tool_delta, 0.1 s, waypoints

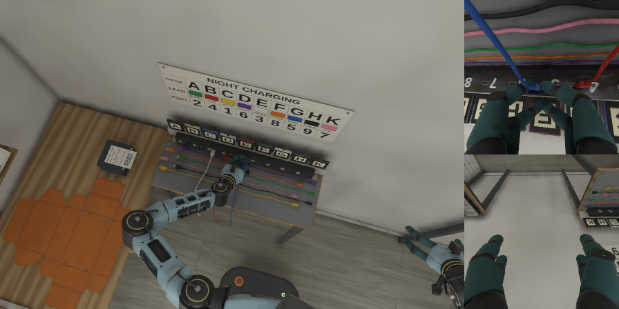R 552 997 93, 16 82 55, -96 0 27, 112, tips 19 -66 131, 19 66 131, -19 66 131, -19 -66 131. L 34 1314 437, 37 56 74, -91 5 42, 8, tips 19 6 127, 19 -19 133, -19 -3 130, -19 6 130. Base. Camera 2227, 0 94 33, 100 0 0

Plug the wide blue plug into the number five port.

R500501500t500500500i500500500m500500500r500500500 L507505501502487501492t500481489i498539479m500531476r500469477 B500500500
